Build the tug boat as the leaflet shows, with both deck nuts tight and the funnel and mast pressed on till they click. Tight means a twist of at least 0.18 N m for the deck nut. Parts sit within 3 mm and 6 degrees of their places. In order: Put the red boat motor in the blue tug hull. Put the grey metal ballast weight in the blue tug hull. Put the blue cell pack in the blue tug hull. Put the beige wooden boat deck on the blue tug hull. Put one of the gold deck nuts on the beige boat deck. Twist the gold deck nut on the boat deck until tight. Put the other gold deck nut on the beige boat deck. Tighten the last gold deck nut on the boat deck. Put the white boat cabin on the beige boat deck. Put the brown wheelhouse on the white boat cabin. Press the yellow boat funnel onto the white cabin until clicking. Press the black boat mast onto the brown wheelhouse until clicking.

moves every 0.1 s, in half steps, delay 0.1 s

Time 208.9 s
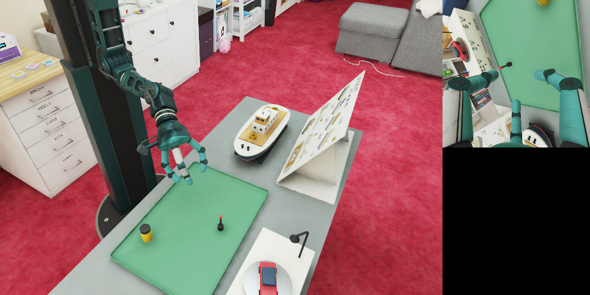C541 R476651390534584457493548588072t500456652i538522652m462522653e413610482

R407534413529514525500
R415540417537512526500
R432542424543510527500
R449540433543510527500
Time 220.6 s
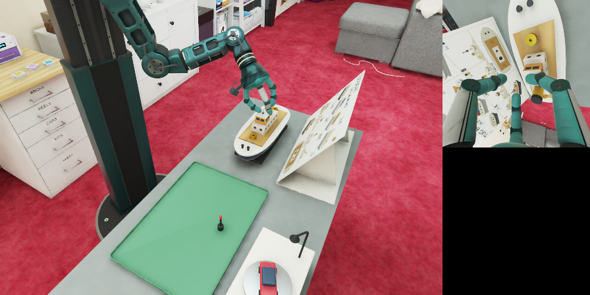C541 R539638456546587486487523597040t500472653i524514652m476514652e446607477

R439524379483504480500
R439524382487506490500
R439526382489506499500
R440526381489504506500
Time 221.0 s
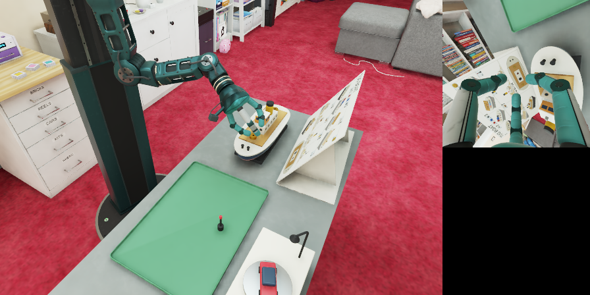C541 R526642431559577475494535593040t500472653i524514652m476514652e427611473

R441528382495504512500
R444530380501506520500
R449530379505504527500
R452532379511502535500
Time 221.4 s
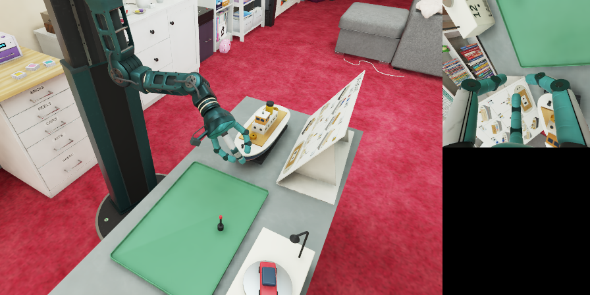C541 R513648406551581471493537593040t500472653i524514652m476514652e425611471

R457536382519502542500
R466538393526502546500
R475540407527500548500
R484536427526498544500
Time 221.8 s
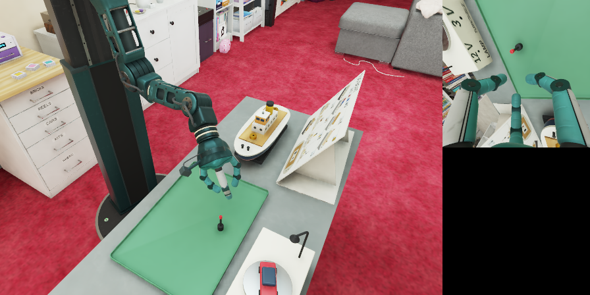C541 R504657382526595483486522597040t500472653i524514652m476514652e439606455

R492528452524498535500
R497518474516500523500
R498508491506500511500
hold
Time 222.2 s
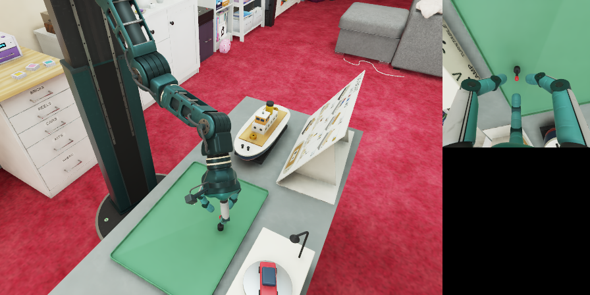C541 R501663370501600500481500598040t500472653i524514652m476514652e453594436

hold
hold
R500516500t500506500i496498500m505497500
R501530502t500512500i491495500m510494500
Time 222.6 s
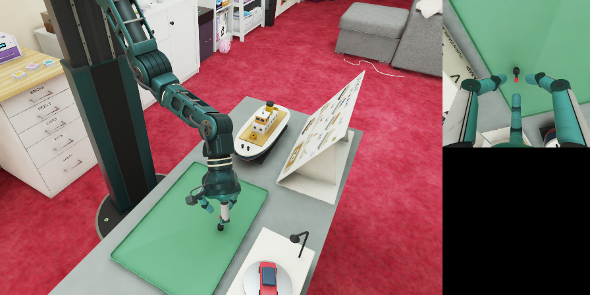C541 R500663370500600500481500598040t500472653i524514652m476514652e454593436

R500536503i490494500
R500532500t500505498i494497498m506497498
R500530500t500502500i499500500m502499500
R500528500t500502499i498499499m502499499
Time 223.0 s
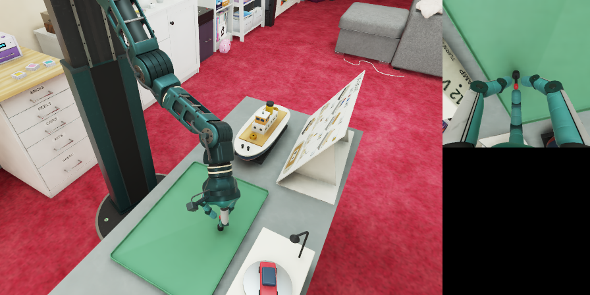C541 R500670371500600500481500598019t500483652i515509652m485509652e455592435

R500526500t500509497i491495496m510494496
R500522500t500501500i500500501m501500500
R500512500t500501500i498499500m502499499
Rt500496502i503502503m496503503
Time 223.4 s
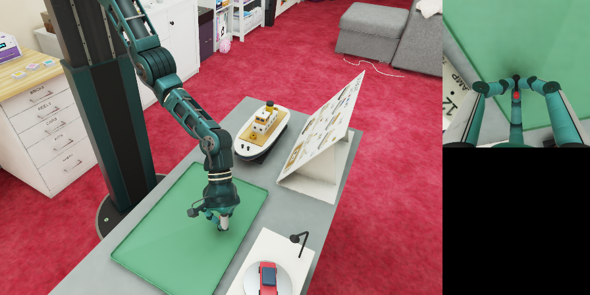C541 R501676371500600500481500598007t500488650i511506650m491505650e458589432

hold
Rt500498501
Rt500502500i498499500m502499500
Rt500505500i495497500m505497500
hold
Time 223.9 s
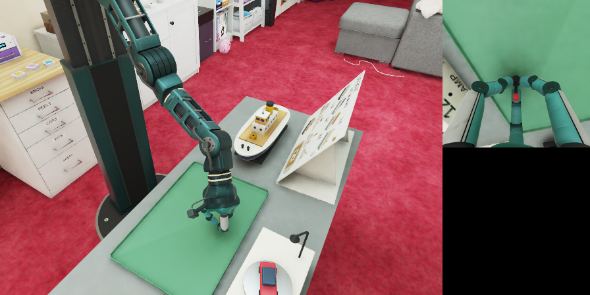C541 R500676371500600500481500598014t500485652i514508653m487508653e458589432

Rt500505500i495497500m505497500
Rt500505500i495497500m505497500
Rt500501500i497498500m501499500
Rt500505497i492496495m508496495
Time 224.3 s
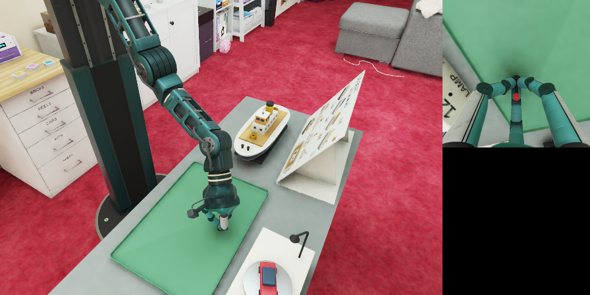C541 R500676371500600500481500598004t500490653i509505653m491505653e458589432

Rt500510493i486492489m515491489
Rt500515491i481489486m520489486
Rm518489487
Ri483490488
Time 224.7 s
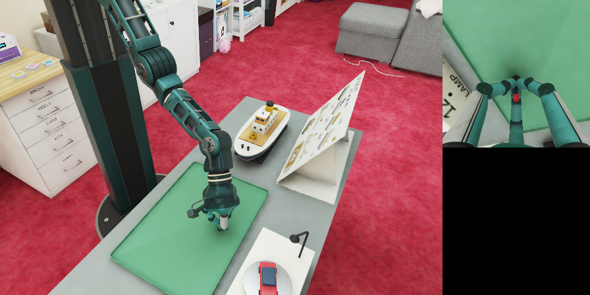C541 R500676371500600500481500598000t500491652i508504652m493504652e458589432

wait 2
R500488503497500497500
R498476507494500492500
R495470522490502485500
R494464534486502477500
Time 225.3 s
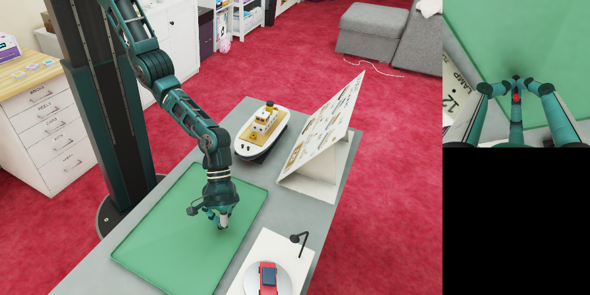C541 R501674371503600498481503598000t500491652i507504652m493504652e454593436

R497462552482500468500
R503458573477500459500
R511456592473500455500
R522454604474500454500
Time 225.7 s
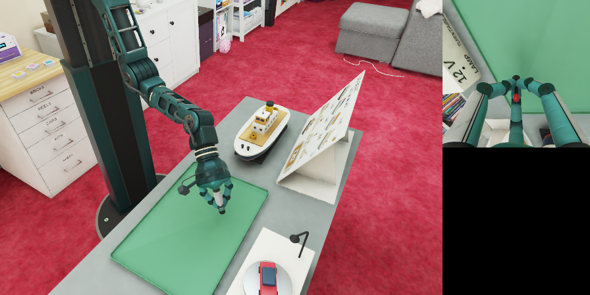C541 R501665381524596484485520597000t500491652i507504652m493504652e439606454

R532456614478500458500
R542460616485500466500
R548462614491498474500
R552462613497496481500
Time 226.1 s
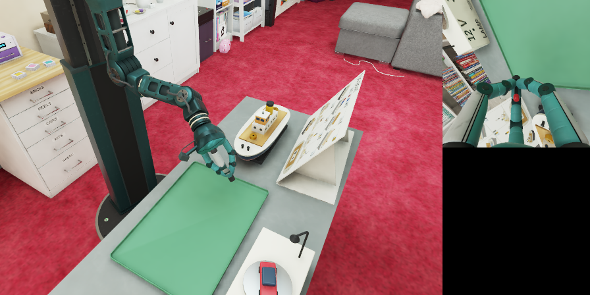C541 R507655404550581469494539592000t500491652i507504652m493504652e422611473

R552462613502496490500
R552462613507498499500
R555460613512498508500
R555460613515496518500
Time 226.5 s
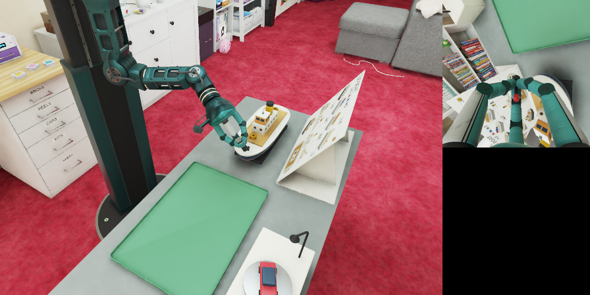C541 R518647427557577470496539592000t500491652i507504652m493504652e420611474

R558460610520496530500
R560464606524498542500
R558470595527498548500
R555478579528498552500
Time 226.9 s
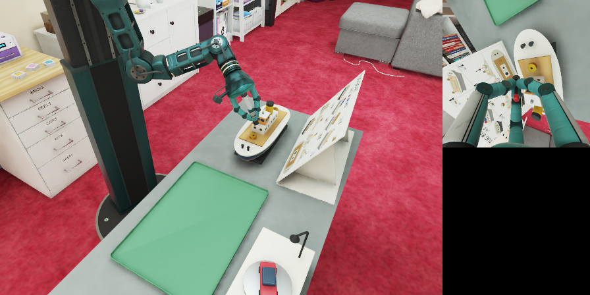C541 R529639451541589481489525596000t500491652i507504652m493504652e440608476

R546488558527498551500
R536494537522498542500
R521500519513500528500
R508500506506500513500
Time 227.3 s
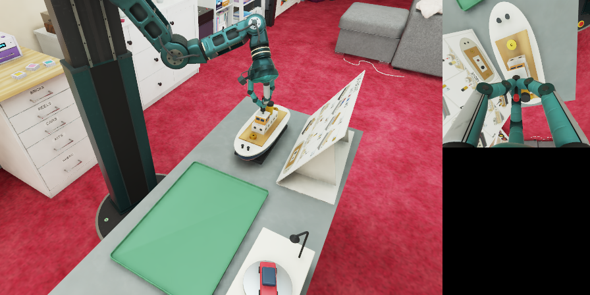C541 R538637464508600499483503598000t500491652i507504652m493504652e467596478

R500498500503500503500
hold
hold
hold
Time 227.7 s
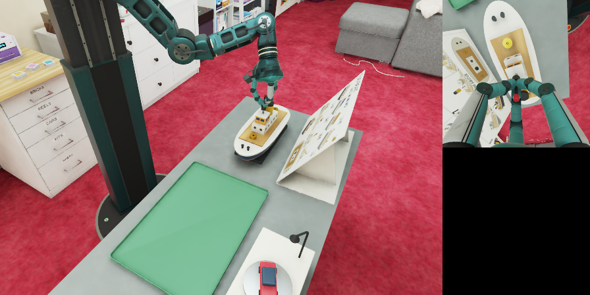C541 R539636465502600501483499599000t500491652i507504652m493504652e471593478

R500506500502498499500
R500512500
R500514500
R498514501i483489488m517489487
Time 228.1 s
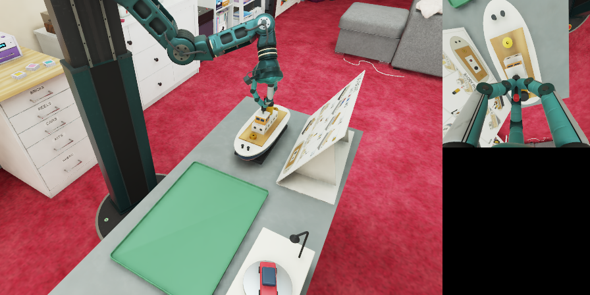C541 R539638465502600502482498598000t500491652i507504652m493504652e470594478

R498516501i483489488m517489487
R500514500i483489488m517489487
R500508500i484489488m517489488
Ri484489488m517489488
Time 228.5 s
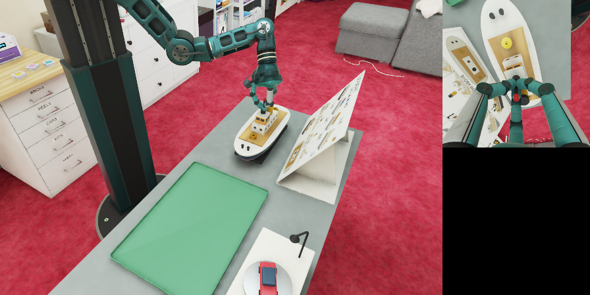C541 R539641465502600502482498598000t500491652i507504652m493504652e470594478

Ri484489488m517489488
Ri484489489m517489488
R500502500i484489489m517489488
R500508500i484489489m517489488
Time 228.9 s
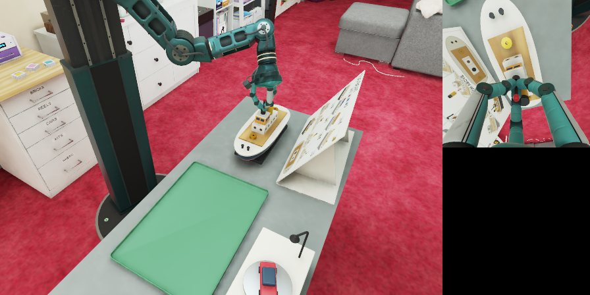C541 R539641465502600502482498598000t500491652i507504652m493504652e470594478

R500516500i484489489m517489488
R499522498i484489489m517489488
R500528500i484489489m517489488
R500530500i482490488
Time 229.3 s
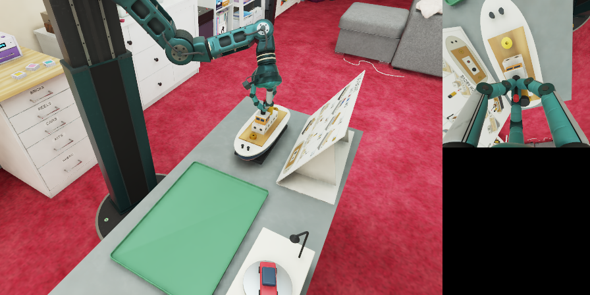C541 R539641465503600502482499598000t500491652i507504651m493504652e470594478

R500532500
hold
hold
R500520500
R499510498
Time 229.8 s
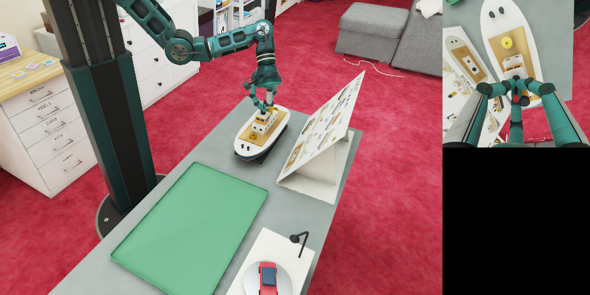C541 R539642465504600502482499598000t500491652i507504651m493504651e470594478

R500502500
R500494500
hold
R499494498
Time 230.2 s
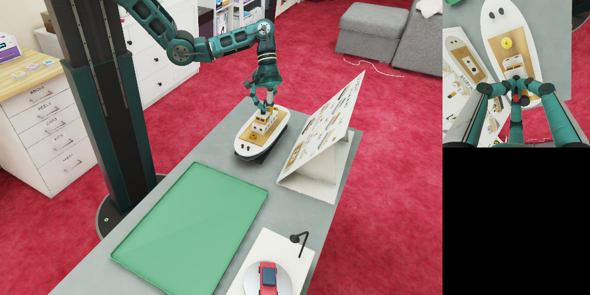C541 R539641465502600502482498598000t500491652i507504651m493504652e470594478

hold
hold
hold
R500504500
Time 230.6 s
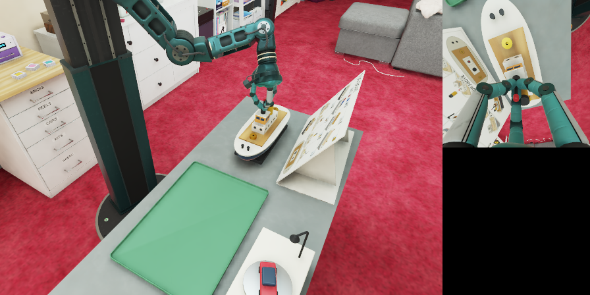C541 R539640465502600502482498598000t500491652i507504651m493504652e470594478

R500508500
hold
hold
Rt500510495i486492491m514492491
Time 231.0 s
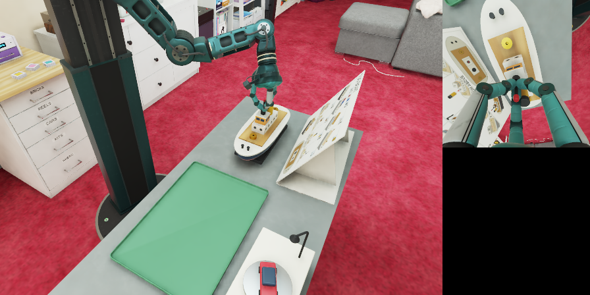C541 R539641465502600502482498598000t500491652i507504651m493504652e470594478

Rt500503498i495497497m505497497
R500500500t500499500i501500500m499500500
Rt500499500i501501500m499501500
Rt500498500i501501500m499501500
Rt500498500i502501500m498501500
Rt500494500i505503500m494503500
Rt500489500i510506500m489506500
Rt500484500i514508500m486508500
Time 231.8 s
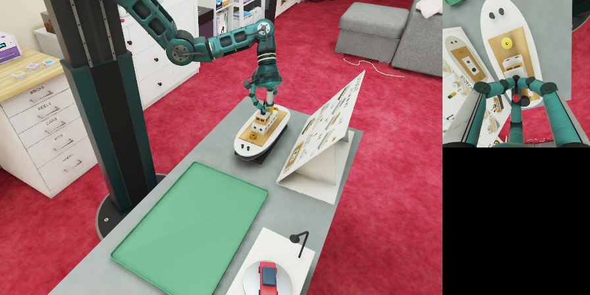C541 R539641465502600502482498598009t500487652i511506652m490506652e470594478

Rt500483501i515509501m485509501
hold
Rt500494500
Rm497502500
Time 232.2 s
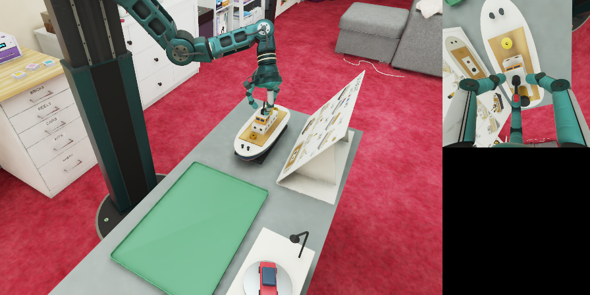C541 R539641465502600502482498598045t500468653i526515652m474515653e470594478

hold
R500498500
R500488500
R500476500
